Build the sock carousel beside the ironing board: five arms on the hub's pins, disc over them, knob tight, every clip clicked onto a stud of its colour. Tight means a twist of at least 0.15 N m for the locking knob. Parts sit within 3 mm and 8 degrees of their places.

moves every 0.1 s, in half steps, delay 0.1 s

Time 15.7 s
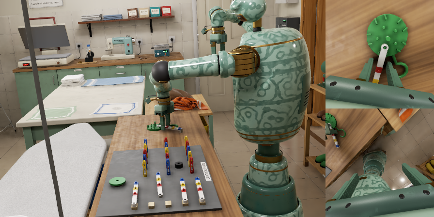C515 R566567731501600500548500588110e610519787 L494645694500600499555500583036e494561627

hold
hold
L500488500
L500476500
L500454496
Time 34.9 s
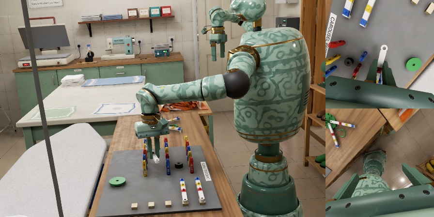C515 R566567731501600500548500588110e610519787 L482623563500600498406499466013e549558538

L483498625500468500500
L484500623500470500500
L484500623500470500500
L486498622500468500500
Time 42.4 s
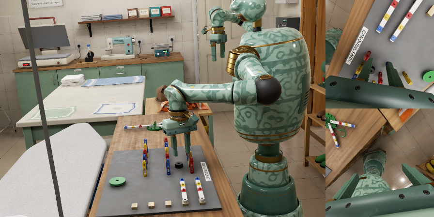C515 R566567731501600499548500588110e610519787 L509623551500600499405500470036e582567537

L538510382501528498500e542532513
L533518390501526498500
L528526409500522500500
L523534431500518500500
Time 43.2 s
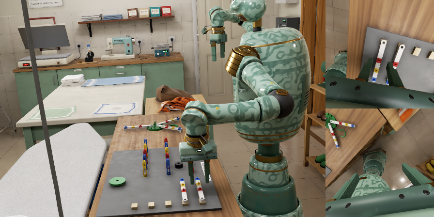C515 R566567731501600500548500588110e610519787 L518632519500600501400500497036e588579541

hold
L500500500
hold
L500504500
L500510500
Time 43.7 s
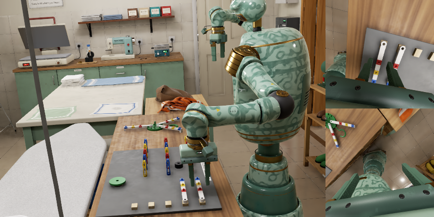C515 R566567731501600500548500588110e610519787 L518633519500600500400500497036e588579541

L499522497
L499532497
L501532498
L502524501
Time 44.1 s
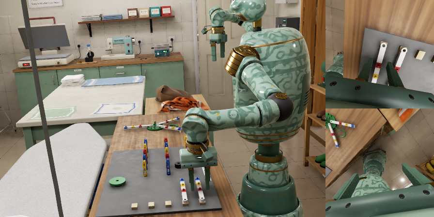C515 R566567731501600500548500588110e610519787 L518639518500600500400500496036e587582542

L502514501e497514505
hold
hold
hold
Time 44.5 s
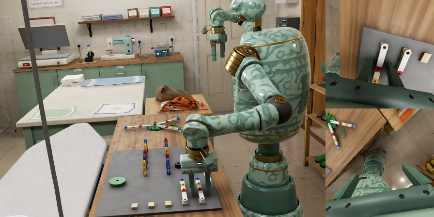C515 R566567731501600500548500588110e610519787 L518641518500600500400500497036e587584542

L500500500500502500464
hold
L500498500500500500500
L500498500
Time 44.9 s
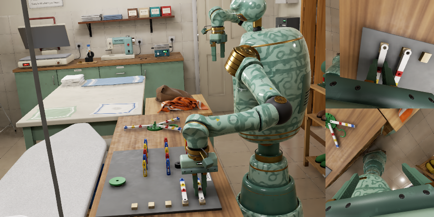C515 R566567731501600500548500588110e610519787 L518641518500600500400500497013e587584542

L500498500
L500488500
L500474500
L498454506
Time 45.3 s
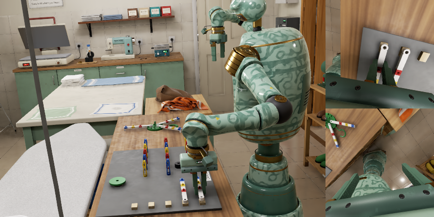C515 R566567731501600500548500588110e610519787 L518639518500600500400500497013e587582542

L495436518e503464488
L488428547500496500500e503460488
L483430577
L477448602501496498500
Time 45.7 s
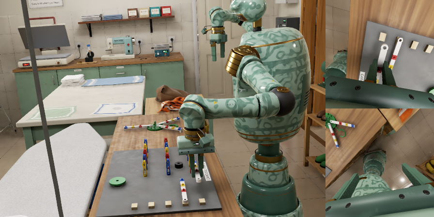C515 R566567731501600500548500588110e610519787 L516624528499600499400499495013e588572539

L474468614503494499500e477462488
L474482621503494499500e464474489
L473492623500494500500e450476489
L471498626500494500500e436480489
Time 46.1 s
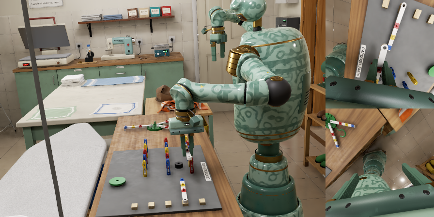C515 R566567731501600500548500588110e610519787 L510619554500600499400500491013e581565536

L471498626502494501500e423478493
L472498627502494501500e405478500
L472500627502494501500e393482507
L471500626502494501500e383482519
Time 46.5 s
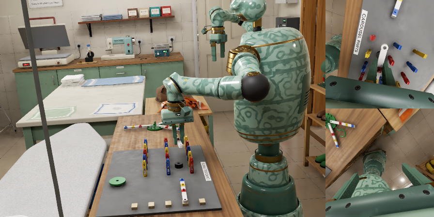C515 R566567731501600500548500588110e610519787 L504619582500600499401500487013e560560536

L471498626503494499500e375480531
L472498627503494499500
L472498627502494501500
L472498627
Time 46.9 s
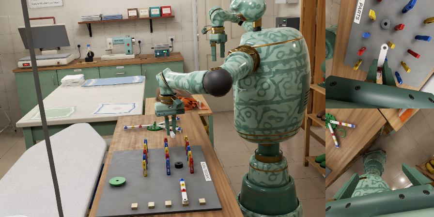C515 R566567731501600500548500588110e610519787 L498620609501600499402501482013e532556545

L472498627503494502500
L472498627503494502500
L472498627502494501500e405478610
L473498626502494501500e419480617
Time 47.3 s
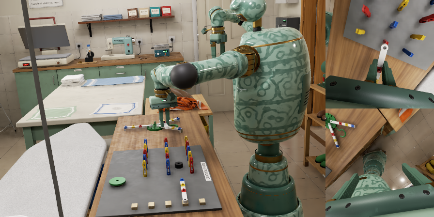C515 R566567731501600500548500588110e610519787 L493620636501600499402501478013e508552566

L472496627501494503500
L472498627503494502500
L472498627503494502500
L473498626502494501500
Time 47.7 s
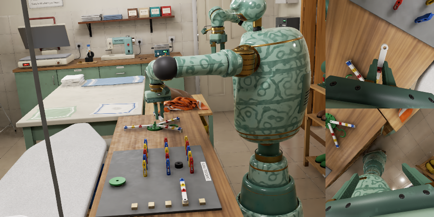C515 R566567731501600500548500588110e610519787 L487620663501600499403501474013e496550593

L473498626502494501500
L472498627502494504500
L472500627502494504500
L472510625503494502500
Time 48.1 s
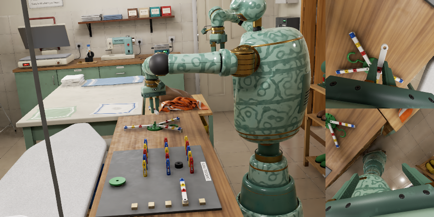C515 R566567731501600500548500588110e610519787 L481620691501600499405501470013e493551621

L472522620503494502500
L475540608501496503500
L480554590501496503500
L488560559
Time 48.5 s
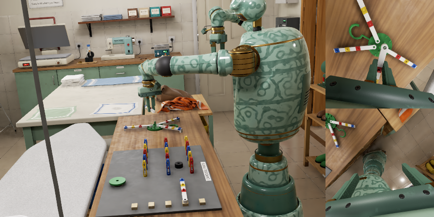C515 R566567731501600500548500588110e610519787 L476629714502600499406502466013e501560648

L491558532
L494544513
L496528502
L497512501
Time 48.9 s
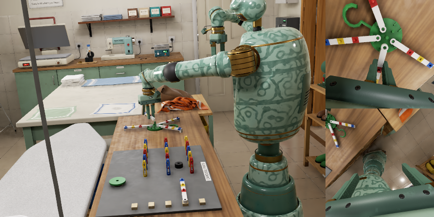C515 R566567731501600500548500588110e610519787 L475638718501600500406501466013e507567655

hold
hold
hold
L499506497
L499512497
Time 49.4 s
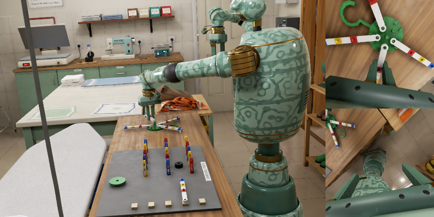C515 R566567731501600500548500588110e610519787 L475640718500600500406500466013e507568656

L500514500
L502512501
L501512498501498503500
L501510498
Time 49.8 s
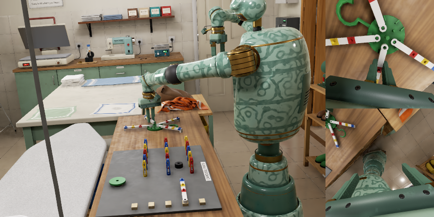C515 R566567731501600500548500588110e610519787 L475643718500600500406500465013e508570656

L501508498500500500500
L500508500
hold
L500502500
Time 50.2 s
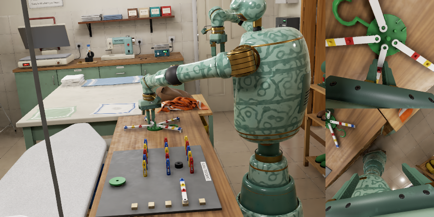C515 R566567731501600500548500588110e610519787 L475644719500600501406500465013e508571656

L501502498
hold
hold
L501502498498500499523
hold
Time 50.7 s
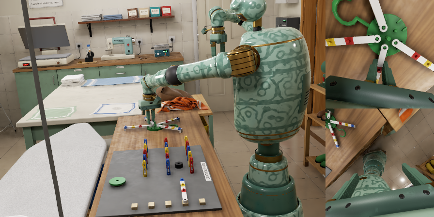C515 R566567731501600500548500588110e610519787 L475644719500600501406500465015e508571657

L501500498
hold
L501492498
L500484500
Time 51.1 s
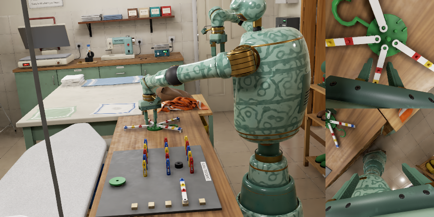C515 R566567731501600500548500588110e610519787 L475645718500600500406500465036e508571657

L499466497
L503446492500498500500e473460475
L505432474500488500500
L507424445500476500500
